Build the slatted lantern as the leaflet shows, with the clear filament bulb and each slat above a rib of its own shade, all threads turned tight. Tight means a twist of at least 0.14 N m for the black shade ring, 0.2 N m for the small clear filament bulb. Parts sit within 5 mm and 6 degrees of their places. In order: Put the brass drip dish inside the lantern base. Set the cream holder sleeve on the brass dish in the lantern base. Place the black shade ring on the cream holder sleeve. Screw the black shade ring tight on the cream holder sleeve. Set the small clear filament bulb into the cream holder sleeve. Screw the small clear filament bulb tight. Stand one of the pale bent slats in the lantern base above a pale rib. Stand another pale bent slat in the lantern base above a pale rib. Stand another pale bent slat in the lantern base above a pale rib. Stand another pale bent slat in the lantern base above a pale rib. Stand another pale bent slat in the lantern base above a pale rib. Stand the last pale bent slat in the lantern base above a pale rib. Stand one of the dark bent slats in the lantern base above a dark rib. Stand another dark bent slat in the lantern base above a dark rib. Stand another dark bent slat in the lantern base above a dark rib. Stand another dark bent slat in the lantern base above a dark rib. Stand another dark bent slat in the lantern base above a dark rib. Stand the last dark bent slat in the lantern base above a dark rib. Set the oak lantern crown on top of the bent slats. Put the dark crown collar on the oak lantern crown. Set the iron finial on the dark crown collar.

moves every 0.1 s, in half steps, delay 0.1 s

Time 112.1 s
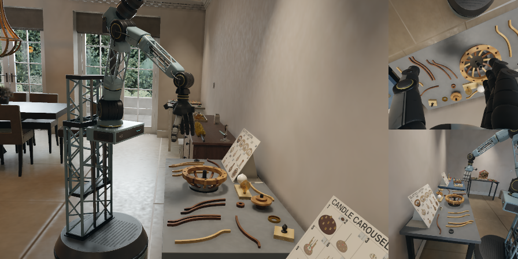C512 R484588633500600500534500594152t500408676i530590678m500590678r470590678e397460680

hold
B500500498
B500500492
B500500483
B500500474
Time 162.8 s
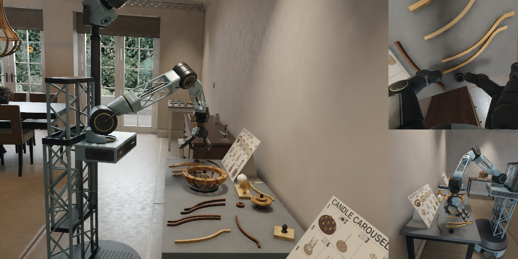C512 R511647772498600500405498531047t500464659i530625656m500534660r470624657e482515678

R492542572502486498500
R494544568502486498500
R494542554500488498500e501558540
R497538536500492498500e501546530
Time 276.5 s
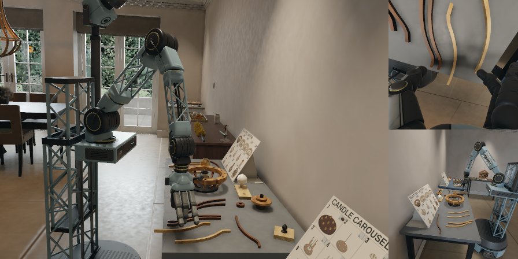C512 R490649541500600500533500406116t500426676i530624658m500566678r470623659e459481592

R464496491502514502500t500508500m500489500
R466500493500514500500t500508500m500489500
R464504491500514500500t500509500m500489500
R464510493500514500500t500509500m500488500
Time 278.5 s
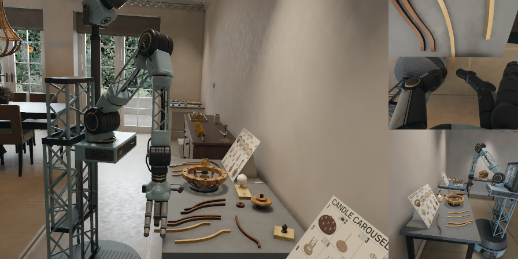C512 R469659537500600501504501400020t500474675i530620661m500517676r470623659e455483580

R500524500t500501500i500503497m500501500r500502498
R500536500t500501500m500499500
R500538500t500501501i500505496m500503501r500504496
R500532500
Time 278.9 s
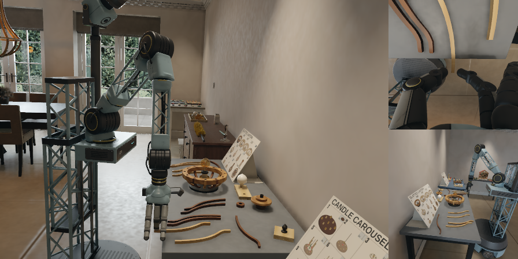C512 R469663537500600501504501400021t500475675i530621660m500519677r470622660e457486576

R500522500i500503497
R500510500
R500504500
R500502500
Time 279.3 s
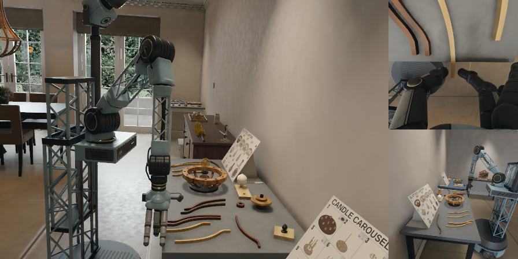C512 R469668537500600501504501400021t500476676i530625657m500521678r470622659e458490572

hold
hold
hold
Rt500503500m500498500r500503497
Rt500505500m500495500
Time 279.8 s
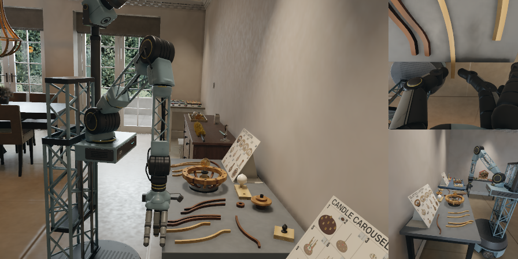C512 R469669537500600501504501400021t500476676i530625656m500521678r470622659e458490572

Rt500505500
Rt500505500m500495500r500503497
Rt500505500m500495500
Rt500505500m500495500
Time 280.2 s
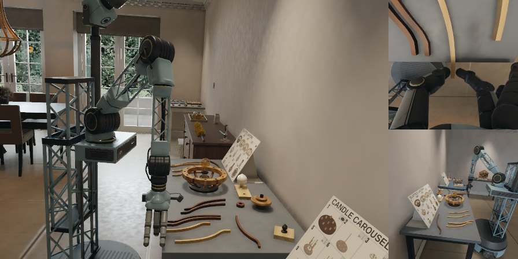C512 R469669537500600501504501400010t500482676i530625656m500516678r470621660e458490572

Rt500505500m500495500
Rt500502499i500499501m500498499
Rt500502499i500495504m500496498r500501499
Ri500493506r500499500
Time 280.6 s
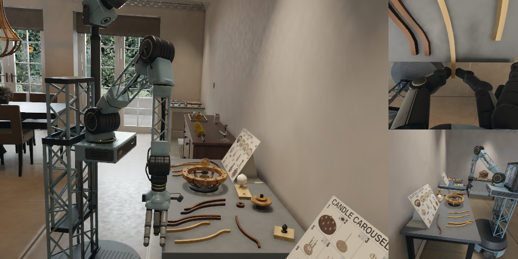C512 R469668537500600501504501400006t500484676i530625657m500514679r470621661e458490572

R500496500i500493506r500499501
R500486500t500502499i500494505
R502472500i500495504r500502498
R504458500
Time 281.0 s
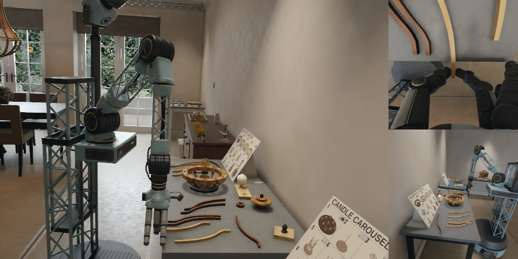C512 R469667537500600501504501400006t500484676i530617664m500513678r470618663e457489573

R508442500
R514422502i500498501r500497502
R524406501r500495504
R538400501
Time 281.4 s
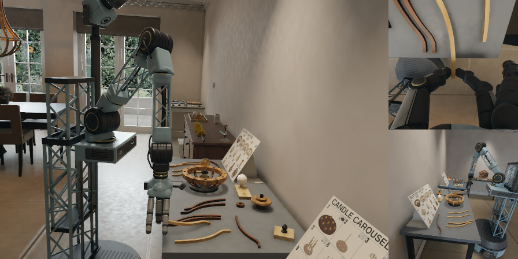C512 R471653537500600501504501400006t500484676i530613666m500513678r470617663e455481583

R550402500
R560406502
R566412502
R576422502
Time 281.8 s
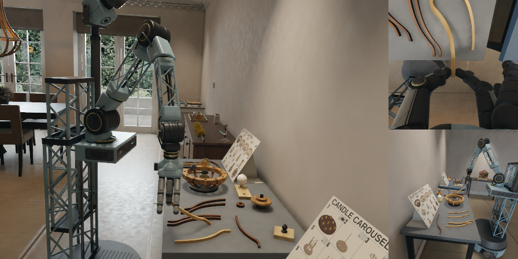C512 R482632537500600501504501400006t500484676i530613666m500513678r470613666e450472599

R584430501
R588442501
R580446510500500500500
R555442526
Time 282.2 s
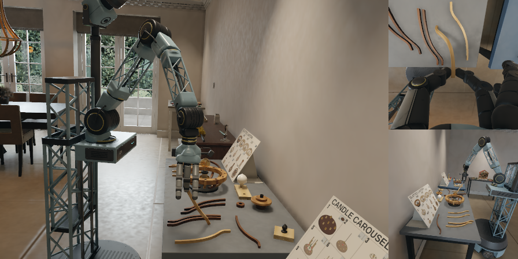C512 R499618538500600501504501400006t500484676i530613666m500513678r470613666e451470607

R528434549
R504430578
R491432600
R483436613
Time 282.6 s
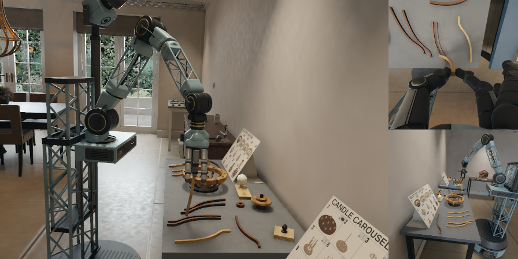C512 R504604550500600500503500400006t500484676i530613666m500513678r470613666e444465616

R482442617502502500500
R484448617
R486452620
R488456622
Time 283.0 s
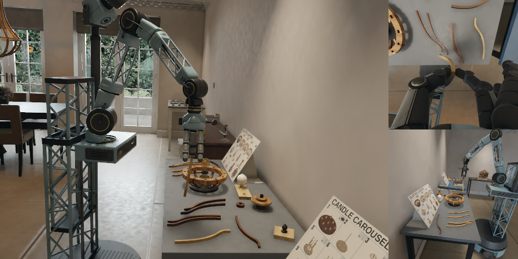C512 R500592574501600500502500400006t500484676i530613666m500513678r470613666e424456626

R490458624
R494462624
R498464624
R500468626502502502500
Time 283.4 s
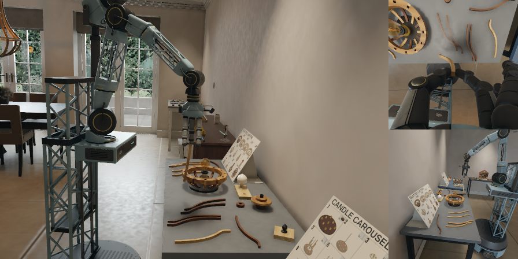C512 R498584597501600500502500400006t500484676i530613666m500513678r470613666e407451628

R504470628
R508472628
R514476628
R518482628
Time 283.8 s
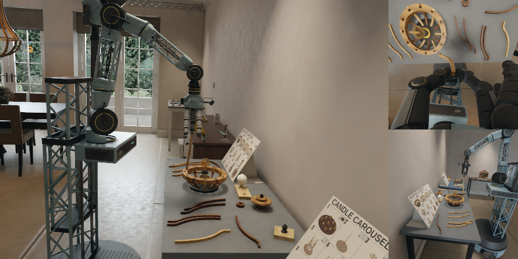C512 R499577627500600500501500400006t500484676i530613666m500513678r470613666e399450629

R524486627
R530490627
R536494625
R542500623502502500500e548514555
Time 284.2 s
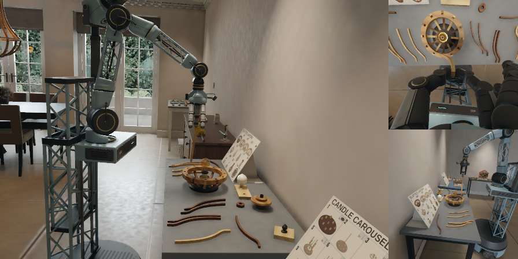C512 R504574654500600500501500400006t500484676i530613666m500513678r470613666e403451634

R548510617e554518564
R553522608
R555532586
R544538551
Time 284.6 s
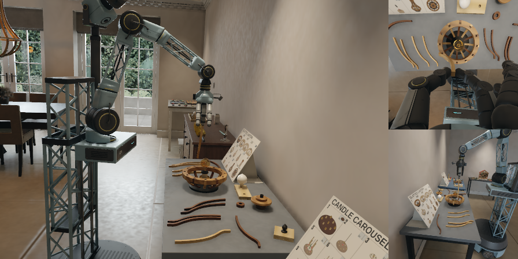C512 R512576675499600500500500400006t500484676i530613666m500513678r470613666e414455647

R529538519
R514526500
R506514494
R500508494
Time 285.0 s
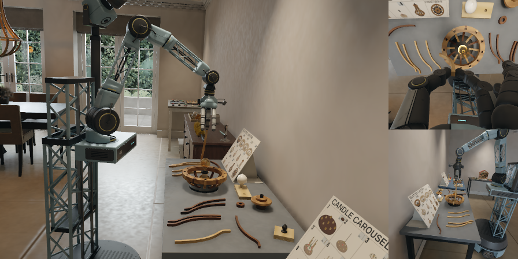C512 R519584682499600500500500400006t500484676i530613666m500513678r470613666e423458654

hold
hold
hold
R500502496500500498500
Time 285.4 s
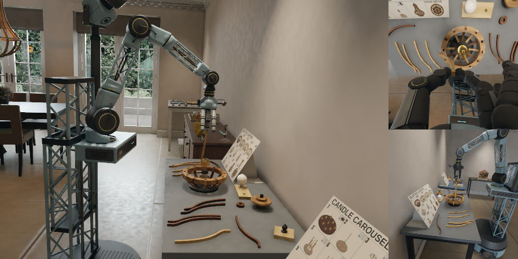C512 R519584681500600501500501400006t500484676i530613666m500513678r470613666e423458654

R500504492500500496500t500505498m500493497r500501499
R498506486498500492500t500509496i500496503m500486494r500499501
R493510482496500488500t500512495i500492505m500482492r500495503
R493510482496500488500t500512495i500492505r500493505
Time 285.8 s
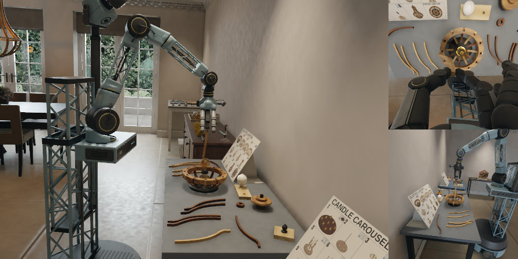C512 R519586679504600500500500400004t500485676i530611667m500512677r470613666e422458653

R496508486498500490500i500492505
R500508488i500492505r500494504
R500508490i500492504r500496502
R502504494500500498500
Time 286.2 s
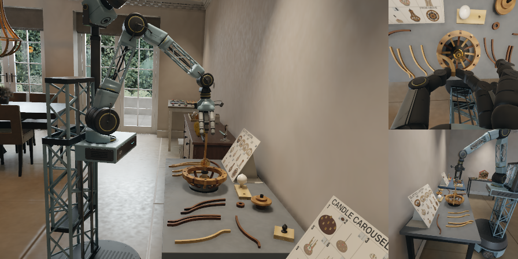C512 R519588676509600498500498400004t500485675i530601674m500512677r470606672e418457652

R500502496r500498501
Ri500497501r500496502
hold
hold
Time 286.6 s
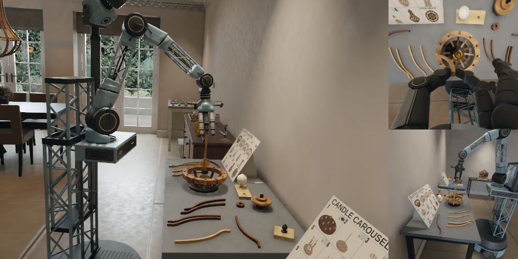C512 R519588676510599498500498400004t500485675i530596676m500512677r470602674e418456651

R500500500r500497501
R500502500502500502500
Rr500497501
R502500500504500502500r500496501
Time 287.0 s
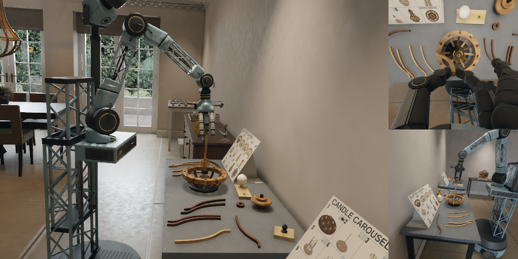C512 R519588676509600499500499400004t500485675i530595676m500512677r470598675e419457651

R500500500
hold
hold
hold
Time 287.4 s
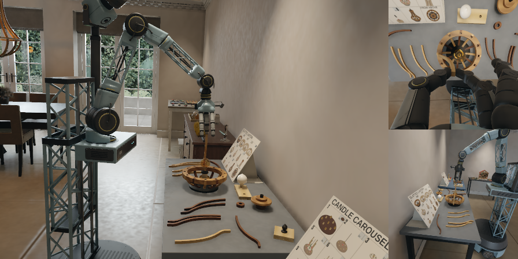C512 R519589676509600500500500400004t500485675i530595676m500512677r470594676e419457651

R500502500
R500504500
R500508500
R500510498
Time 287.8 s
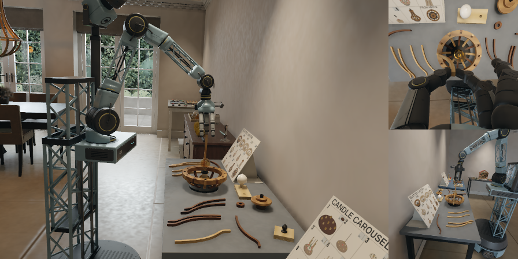C512 R519589676509600500500500400004t500485675i530595676m500512677r470594676e419457651

R500510498
R500508500
hold
hold
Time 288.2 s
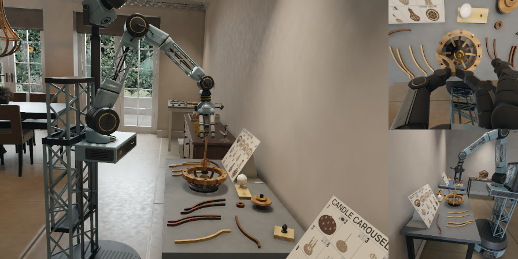C512 R519591676509600500500500400004t500485675i530595676m500512677r470594676e420457652

hold
R500506498
R500514500
R500516500
R500514500
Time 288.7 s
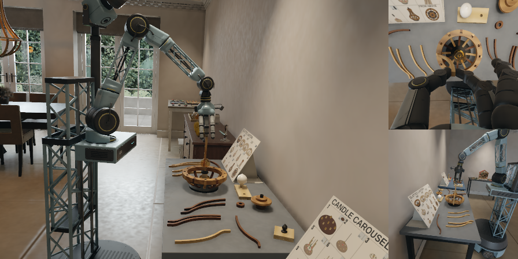C512 R519593676509600500500500400003t500485675i530595676m500512677r470594676e421458652

hold
hold
hold
R500500500t500509496m500487494
R500502500t500503499m500495498
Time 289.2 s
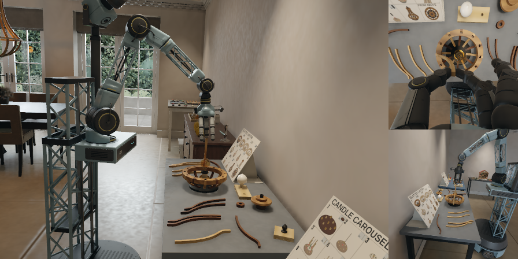C512 R519595676509600500500500400004t500485675i530595676m500512677r470594676e422458653

Rt500499500m500501500
hold
Rt500499500
Rt500499500m500500499
Rt500496500i500504498m500503500r500504498
Rt500493500i500512494m500506500r500512494
Rt500497500i500516492m500502500r500515492
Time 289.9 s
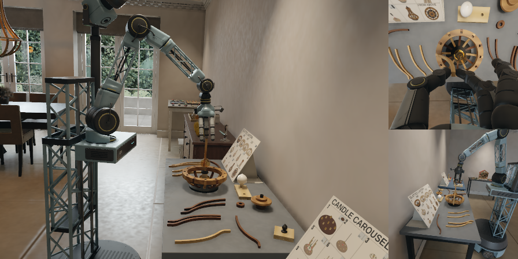C512 R519595676509600500500500400010t500482676i530596675m500516678r470596675e422458653

R500488500i500516490m500501500r500520488
R500476498i500516489r500517489
R500464492i500513490r500514490
R499462482500498500500i500510492r500508494
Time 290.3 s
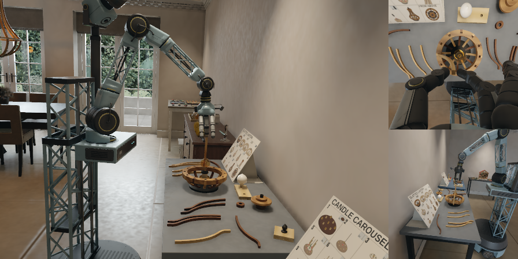C512 R519592676509600500500500400015t500480676i530614665m500518678r470616664e421457652

R501468454500496502500r500505496
R502480420500492502500
R501492390500490502500
R500502374500490502500i500501499
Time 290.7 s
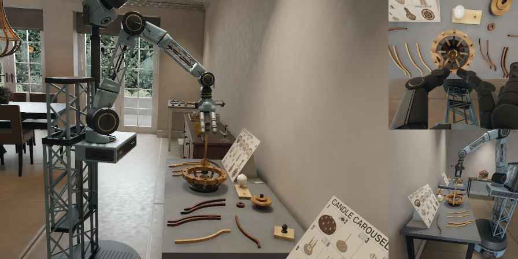C512 R519586664508600501505500400015t500480676i530624658m500518678r470624657e418455647

R500510370500490502500
R500518370498488502500
R500526372498488502500
R500532374498488502500
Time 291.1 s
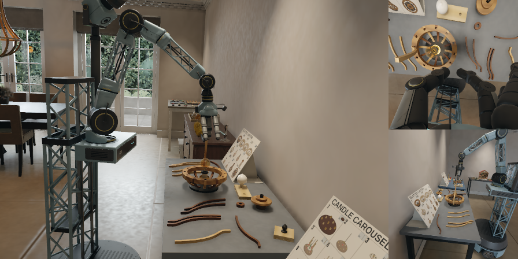C512 R519588637507600502513501401015t500480676i530624657m500518678r470625657e418455640

R500538374498490502500
R498542376498490502500
R498548378498488502500
R500552380498488502500
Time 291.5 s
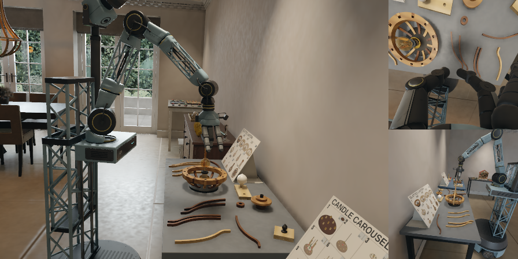C512 R519597610505600502521501402015t500480676i530624657m500518678r470625657e426457634

R500556382498488502500
R500558384498488502500
R501562386498488502500
R499566386498488500500e569538452
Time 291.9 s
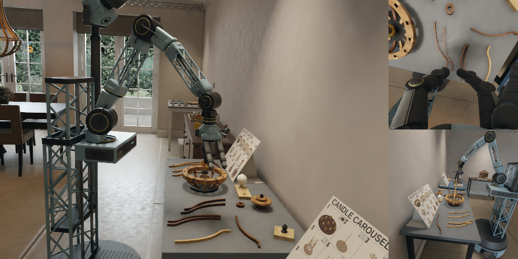C512 R519609586503600502530501405015t500480676i530624657m500518678r470625657e439462626

R499570390498488500500
R499572392498488500500
R501576394498490502500
R501578396498490502500
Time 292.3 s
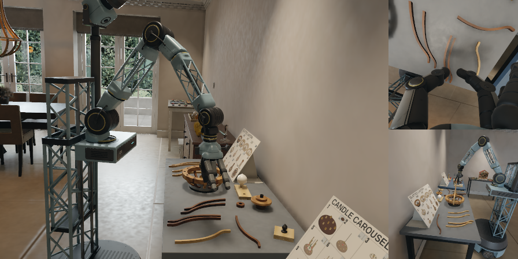C512 R519624562501600502539501408015t500480676i530624657m500518678r470625657e454471614

R501580400498490500500
R499582402498490500500
R499586406498492500500
R501586414498492500500
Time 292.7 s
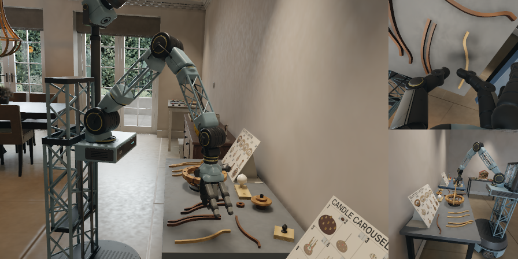C512 R519641541499600502546502411015t500480676i530624657m500518678r470625657e466484598

R500572432498492498500
R501552454498494498500
R499530476
R502516488
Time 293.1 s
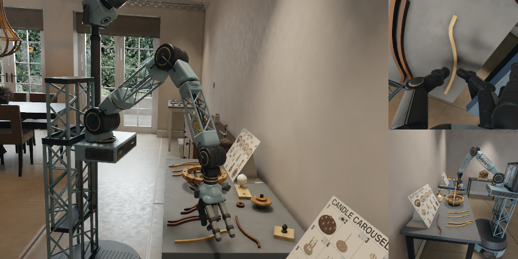C512 R519654529499600501550502413015t500480676i530624657m500518678r470625657e472496584

R502508496
R500504500
hold
R500500500
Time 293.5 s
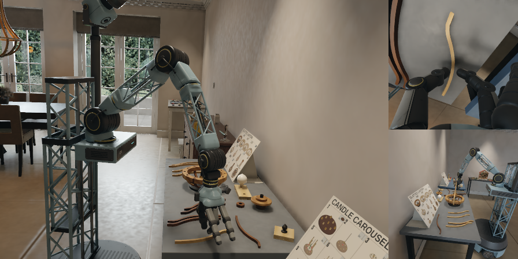C512 R519657527500600501550501413015t500480676i530624657m500518678r470625657e473498583

R500500500
hold
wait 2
R500510500
R500522502
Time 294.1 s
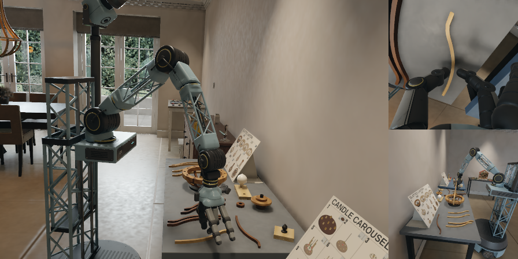C512 R519657527500600500550500413015t500480676i530624657m500518678r470625657e473498583

R500534502
R500536500
R500530498
R500520498
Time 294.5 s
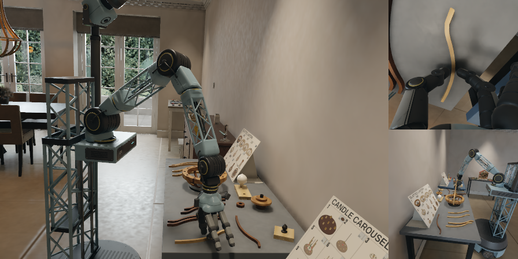C512 R519664527500600501550501413015t500480676i530624657m500518678r470625657e475502581

R500510500
hold
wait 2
Rt500503500m500497500
R500502500t500505500m500496500
